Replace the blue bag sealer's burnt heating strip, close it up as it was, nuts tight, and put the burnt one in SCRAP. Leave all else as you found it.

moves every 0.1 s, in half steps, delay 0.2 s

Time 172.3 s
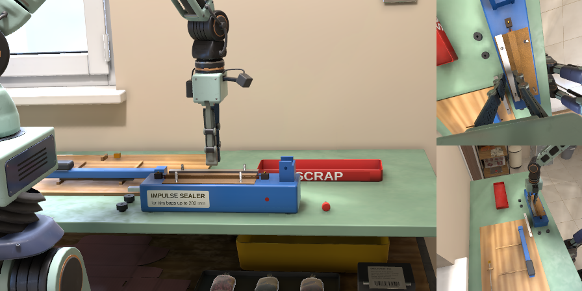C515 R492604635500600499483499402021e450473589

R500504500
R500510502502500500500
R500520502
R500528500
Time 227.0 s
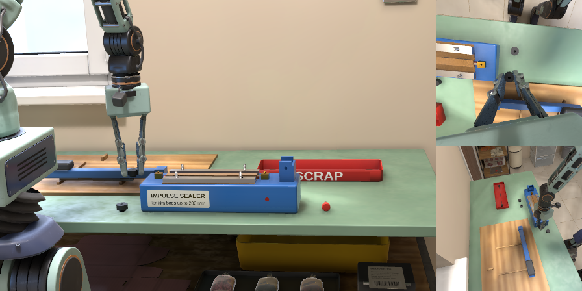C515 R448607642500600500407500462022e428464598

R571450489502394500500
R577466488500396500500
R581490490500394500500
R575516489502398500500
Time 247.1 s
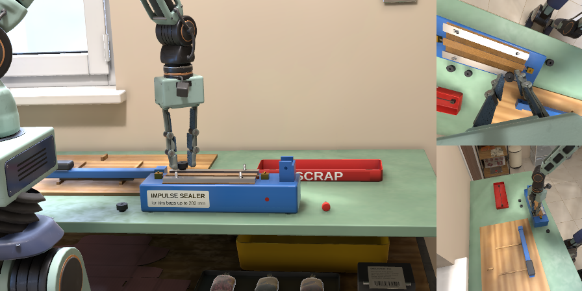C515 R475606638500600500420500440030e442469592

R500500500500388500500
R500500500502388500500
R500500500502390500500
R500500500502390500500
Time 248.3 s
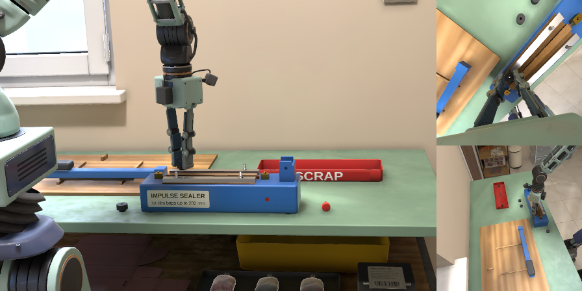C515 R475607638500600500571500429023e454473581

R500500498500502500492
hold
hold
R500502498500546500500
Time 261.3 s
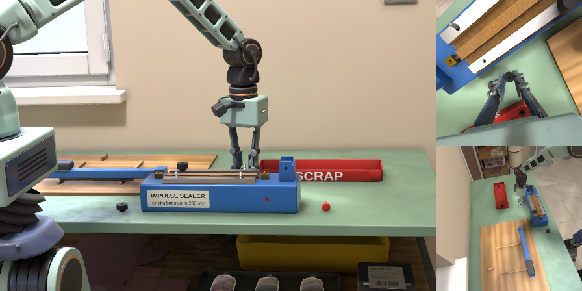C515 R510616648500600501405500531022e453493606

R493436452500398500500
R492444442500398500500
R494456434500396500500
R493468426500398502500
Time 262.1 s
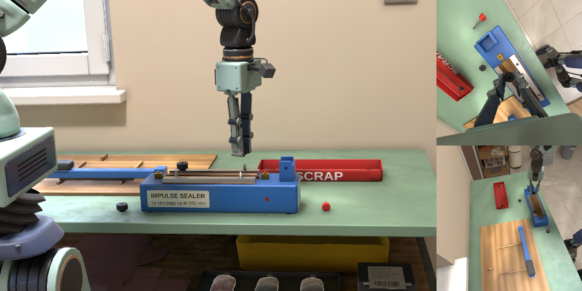C515 R507598621500600500465500406022e455473577

R499522488498466500500
R500508498500488500500
hold
hold
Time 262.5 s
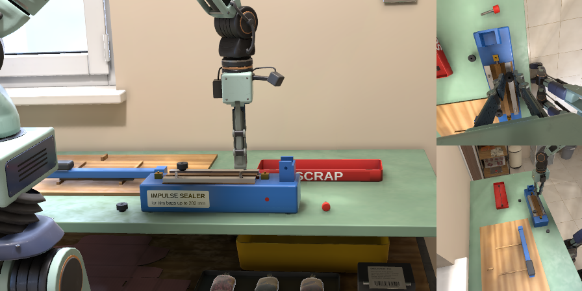C515 R506602617500600500494500400022e457474574

R500504498
R500506498
R500508498
R500508500
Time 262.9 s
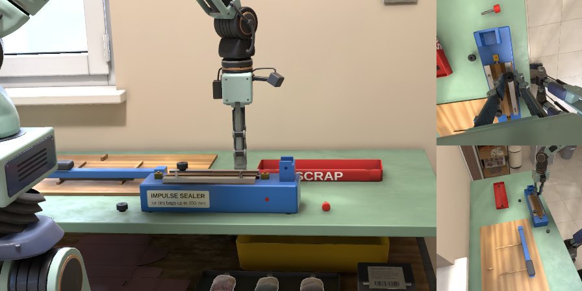C515 R506603617500600500494500400022e458474574

R500510500
R502510500
R502508500
hold
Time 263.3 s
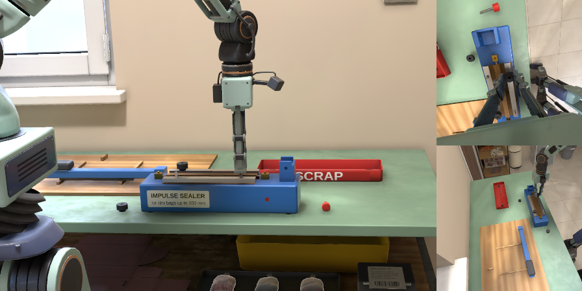C515 R506605617500600500494500400022e458475574

R500500500
hold
R500500500
R500504500
R500510500
hold
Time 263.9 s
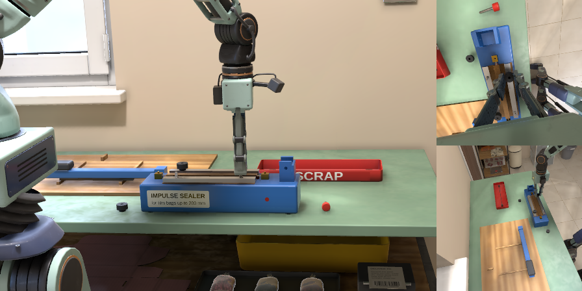C515 R506605617500600500494500400022e459476574

R500504500500506500500
R502504498500544500500
R502504500500582500500
R502504500500602502500
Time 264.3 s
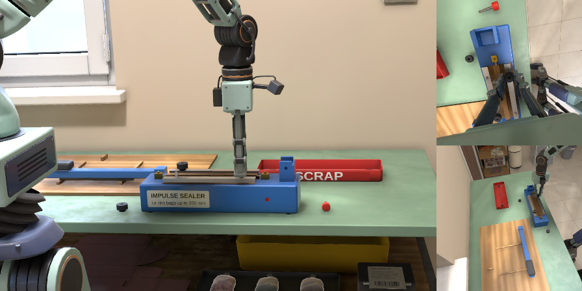C515 R506606617500600500489500401022e458476576

R502504500498604502500
R500504500498606500500
R500504500498606500500
R502504500498604500500
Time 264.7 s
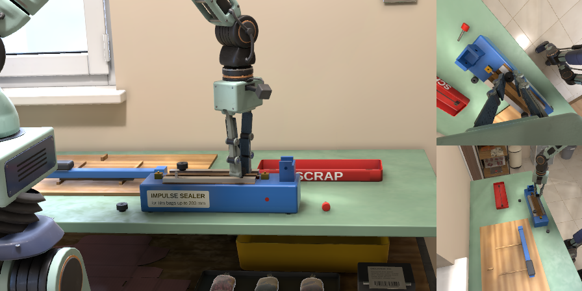C515 R506606617500600501425500434022e455475582

R502504500498604500500
R502504500498606502500
R502504500496606502500
R502504500496606502500
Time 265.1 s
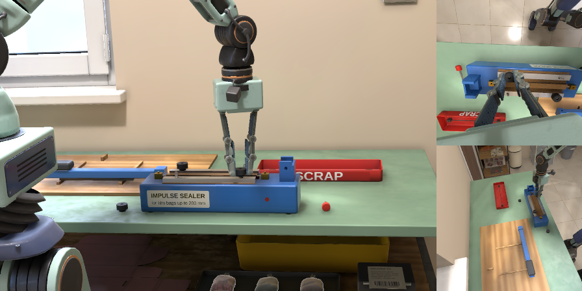C515 R506606617501600501400501505022e451474589

R502504500498604502500
R502504498498608500500e480508540
R502504500498606500500
R502504500498606502500
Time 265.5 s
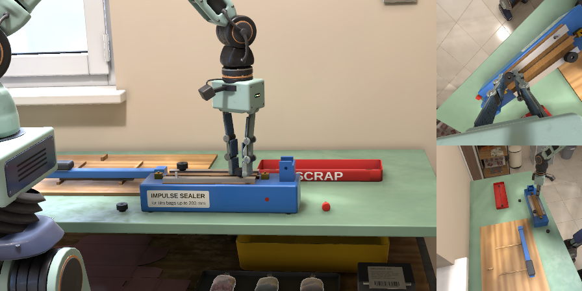C515 R506606617500600500432500573022e447475596

R502504500498606502500
R502504498498606500500
R502504498498608500500
R502504498498606500500
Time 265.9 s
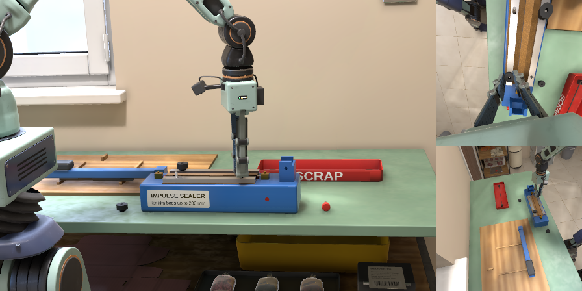C515 R506606617500600500503500600022e443477603

R502504500498606500500
R502504500498606500500
R502504500496606500500
R502504498496608502500
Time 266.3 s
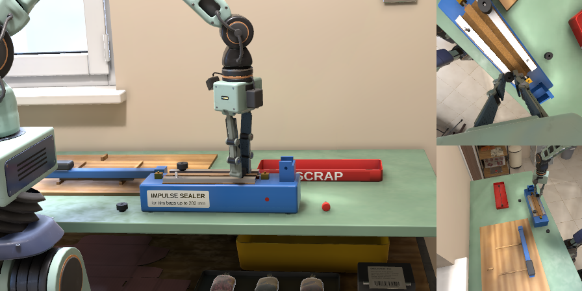C515 R506606617500600501572499569022e439480609

R502504498498606502500
R502504498498604500500e481528536
R502504498498600500500
R502504500498568502500
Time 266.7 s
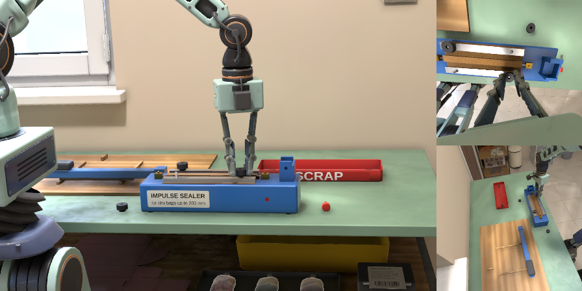C515 R506606617500600501600500498022e435485616

R502504500498526502510
R502504498498466500508
R502504498500416500500
R500500500500392500500
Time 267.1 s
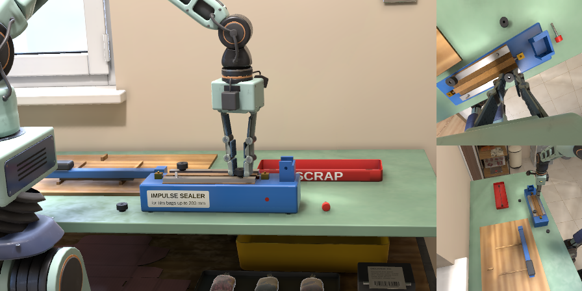C515 R506606617500600500593500463025e434486618

R500498500500388500500
R500500502502390500500
R500500500502390500500
R500500500502388500500
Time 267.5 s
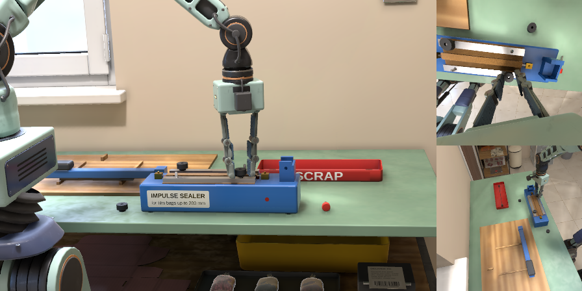C515 R507607617500600500592500539030e438482611

R498500500500388500500
R500500500500388500500
R500500500502388500500
R500498500502390500500
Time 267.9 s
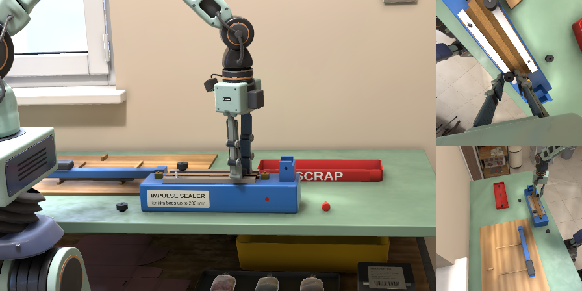C515 R506607617500600500532500595030e443478604

R498498500500388500500
R500500502500388500500
R500500500502390500500
R500500498502388500500
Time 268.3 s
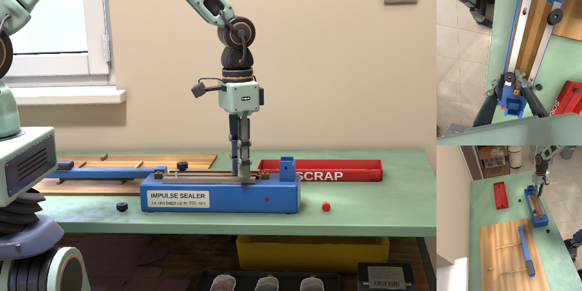C515 R506607617500600500451500587030e447476597

R500500500502390500500
R500500502500390500500
R500500500500390500500e515498472
R500498498502388500500
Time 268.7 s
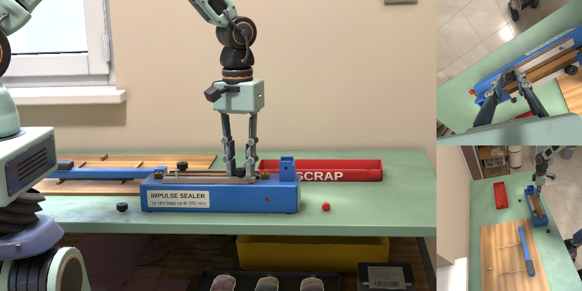C515 R507607617500600500403500523030e451475589

R500500500502388500500
R500500500502388500500
R500500500500388500500
R500500500500390500500
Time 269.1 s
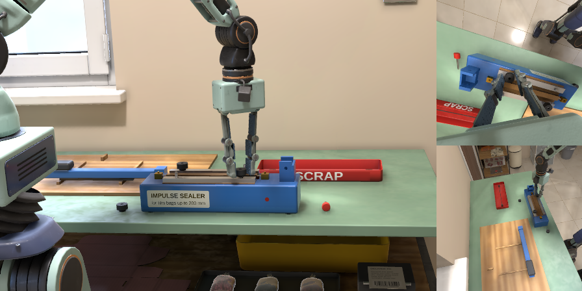C515 R506607617500600500418500443030e455475582

R500500500502390500500
R500500500502390500500
R500500498502394500500
R500500500502428500500
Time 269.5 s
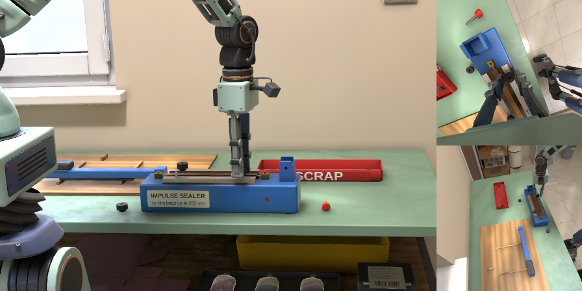C515 R507607617500600500487500401030e459476575

R500500500500468500500
R500500500500488500500
hold
hold
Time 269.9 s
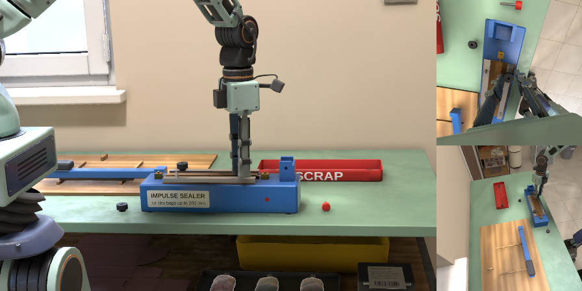C515 R507607617500600500531500405030e461477571

hold
R498498500500500500486
R500498500500498500500
R500498500
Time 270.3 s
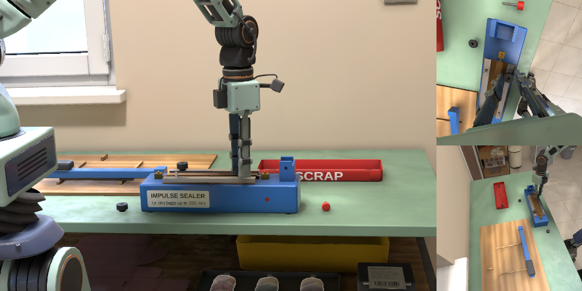C515 R506607617500600500532500405030e461477571

hold
hold
hold
R500498498500500500491
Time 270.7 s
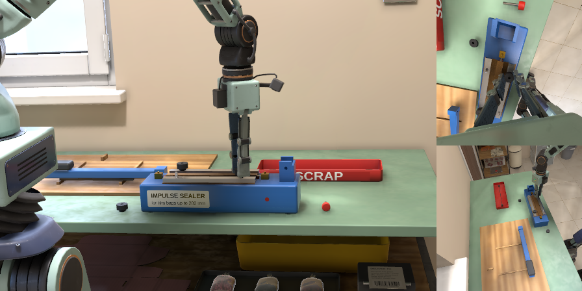C515 R506606617500600500533500406022e461477571

hold
hold
R500500498500546500500
R500500498498592500500
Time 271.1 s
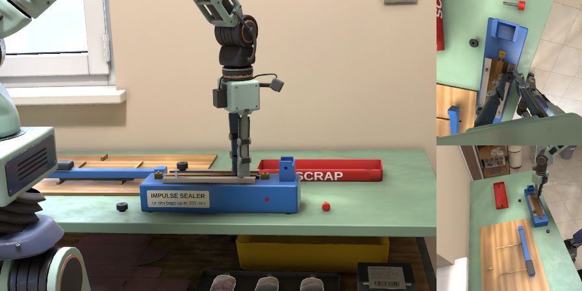C515 R506606617500600500533500406022e461477571

R500500498498612500500
R500500498498612500500
R500500500498612502500
R500500500498612502500
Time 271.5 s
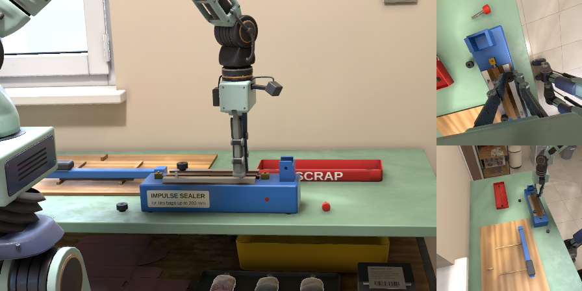C515 R506606617500600501459501409022e457475578

R500500500498614502500
R500500500496612502500
R500500500496612502500
R500500500498612502500
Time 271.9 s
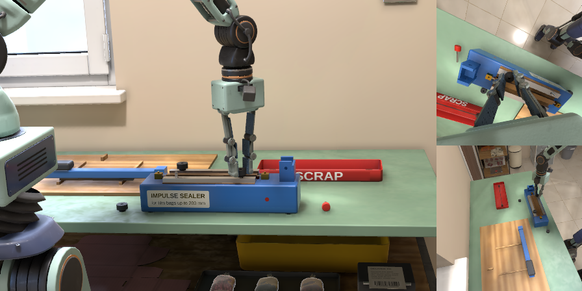C515 R506606617500600501405501469022e453474585

R500500500498614502500e478504542
R502500500498614502500
R502500500498612502500
R502500500498610500500
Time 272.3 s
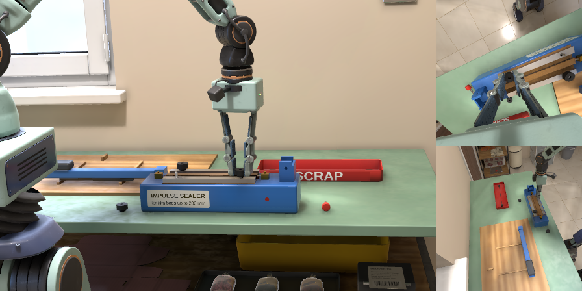C515 R506606617500600500414500550022e448475593

R502500500498612500500
R502500500498614500500
R502500500498612500500
R502500500498612500500
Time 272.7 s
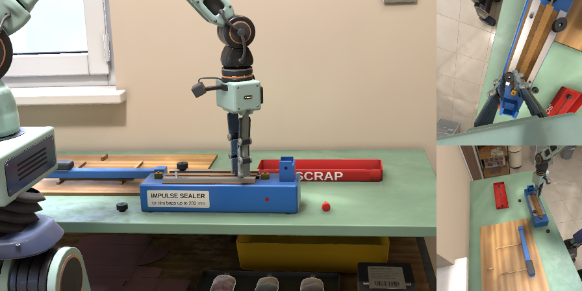C515 R506606617500600500479500598022e444476600

R502502498498612500500
R502502498498614500500
R502502498498614502500
R502502498498612502500
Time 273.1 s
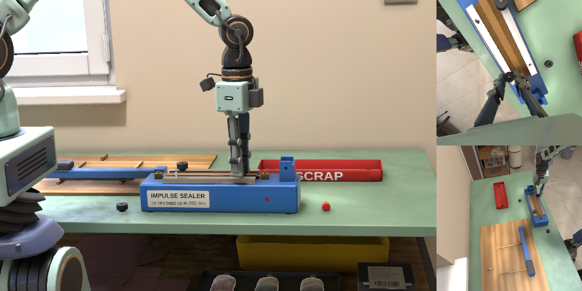C515 R506606617500600501559499581022e440479607

R502502498496610502500
R502502498496612502500
R502502498496614500500
R502502498498604500500
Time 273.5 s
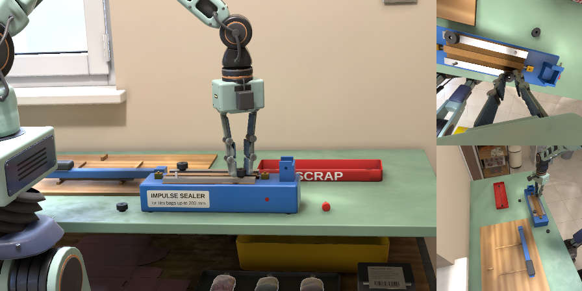C515 R506606617500600501599500510022e436483614

R502502498498570500500
R502502498498528500510
R502502498498466500508e504498496
R502502498500414500500
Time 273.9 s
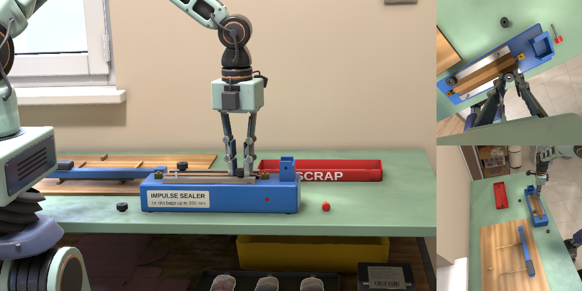C515 R506606617500600500591500459022e434486618

R500500498500390500500
R498500498500388500500
R498500500500388500500
R500500500500388500500
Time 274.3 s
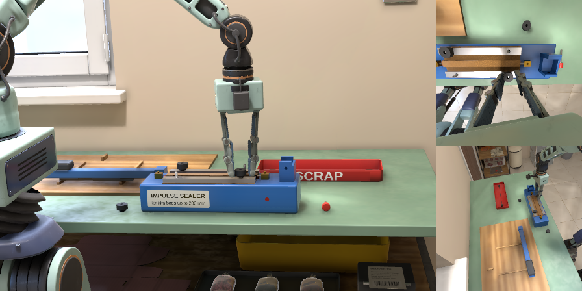C515 R507606617500600500595500530030e437482613

R500500500502390500500
R500500500502390500500
R498500500500388500500
R500498500500388500500
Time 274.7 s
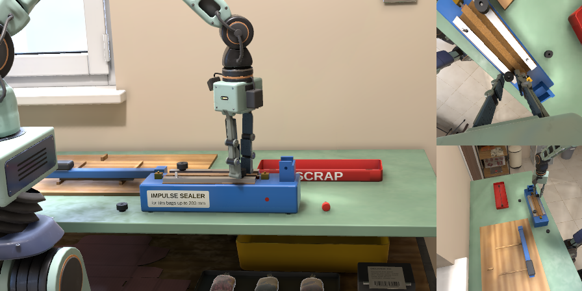C515 R507606617500600500542500591030e441478606

R500498500502390500500
R500500500502388500500e517492470
R500500500500388500500
R498500500500388500500
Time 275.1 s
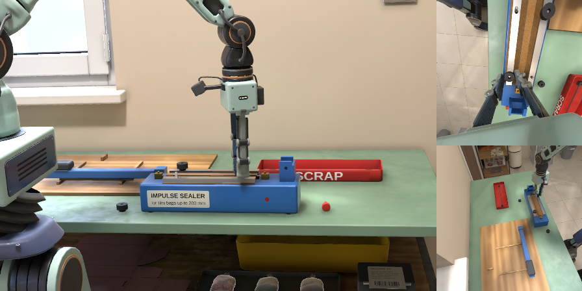C515 R507606617500600500461500592030e445476599

R500500500502390500500
R500500500502388500500
R500498500500388500500
R500498500500390500500
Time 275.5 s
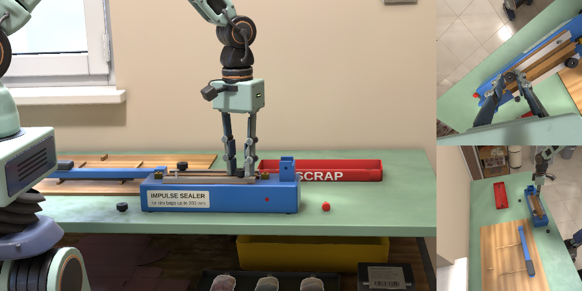C515 R506606617500600500405500533030e449475591

R500500500502388500500
R500500500502388500500
R500500500502388500500
R500500500500388500500
